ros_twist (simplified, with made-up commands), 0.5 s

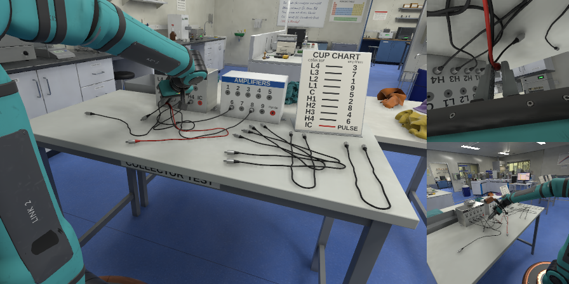R 642 53 92, 43 63 -65, -82 57 1, 13. Camera -182 -386 364, 86 26 -43, 30 -95 3

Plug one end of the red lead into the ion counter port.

twist: {linear: {x: 0.122, y: -0.091, z: -0.008}, angular: {x: 0.02, y: -0.04, z: -1.02}}
gripper: {position: 0.000}
